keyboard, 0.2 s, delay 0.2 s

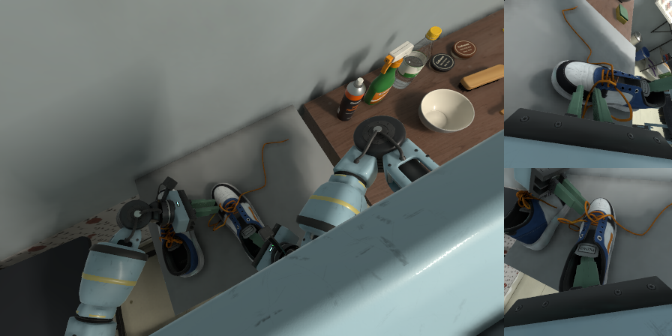R -67 653 40, -58 72 38, 54 0 84, 0. L -191 673 127, 74 64 22, 53 -34 -78, 18. Base. Camera 744, -11 94 33, 99 11 0

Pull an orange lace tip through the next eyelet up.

L> d3 f3
